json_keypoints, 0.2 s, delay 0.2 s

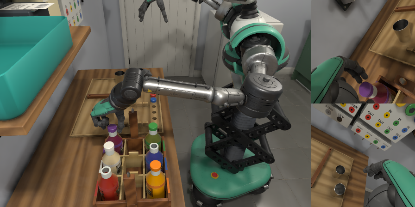R 484 -3 371, 0 0 -100, 100 0 0, 96, tips 15 -12 123, 21 106 124, 4 106 125, -13 107 122, -28 104 102. L 526 534 173, -1 0 -100, -96 30 1, 41, tips 15 -19 124, 24 -75 125, 7 -75 125, -10 -40 66, -22 -40 59. Base. Camera 299 1026 641, 14 -80 -58, -99 -17 0
{"right": {"points": [483.9, -3.4, 491.1, 425.7, -3.5, 371.2, 541.7, -3.4, 371.1], "thumb": [14.9, -12.0, 123.1], "index": [21.1, 105.6, 124.2], "middle": [3.9, 106.3, 125.3], "ring": [-12.5, 106.7, 121.6], "little": [-28.1, 104.4, 102.2]}, "left": {"points": [527.7, 534.0, 293.1, 497.5, 542.7, 173.3, 555.4, 524.8, 172.8], "thumb": [15.0, -19.1, 124.3], "index": [23.7, -74.8, 125.2], "middle": [6.5, -74.7, 125.0], "ring": [-10.2, -40.4, 65.6], "little": [-22.0, -39.7, 58.6]}, "base": [0.0, 0.0, 0.000]}

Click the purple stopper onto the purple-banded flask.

{"right": {"points": [483.9, -3.6, 491.0, 425.6, -3.6, 371.1, 541.6, -3.5, 370.9]}, "left": {"points": [527.8, 534.0, 293.3, 501.8, 541.4, 173.6, 551.1, 526.1, 173.1], "thumb": [15.0, -24.1, 124.3], "index": [23.6, -70.8, 125.2], "middle": [6.5, -70.6, 124.9], "ring": [-10.4, -40.9, 65.0], "little": [-21.0, -38.7, 59.7]}, "base": [0.1, 0.0, 0.000]}
